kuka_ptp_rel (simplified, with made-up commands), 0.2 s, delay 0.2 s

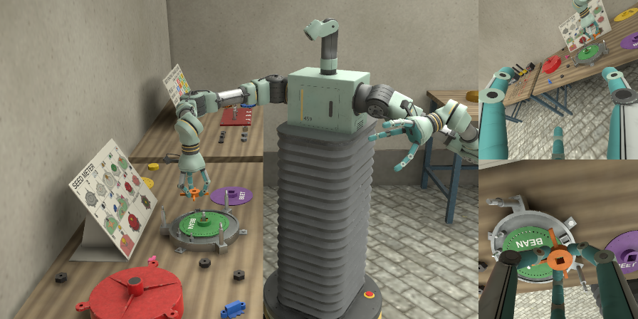R joints 87 37 -87 79 123 -110 -93, 579 -249 121, 0 0 -100, -99 17 0, 32, tips 0 -22 145, 23 11 146, -23 12 146. L joints -28 61 61 135 -87 68 -132, 364 340 333, 71 -64 -29, -69 -72 -11, 142, tips 0 82 147, 71 -41 147, -71 -41 147. Torso joints 372. Base. Camera 1769 741 844, -77 -52 -37, -55 84 -3

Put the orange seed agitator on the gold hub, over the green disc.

R: PTP_REL {A1 0.06, A2 -3.21, A3 0.13, A4 -3.97, A5 -0.55, A6 0.11, A7 0.29}
R: GRIP(17.7)
L: PTP_REL {A1 -0.01, A2 -0.02, A3 0.09, A4 0.11, A5 -0.03, A6 0.03, A7 0.09}
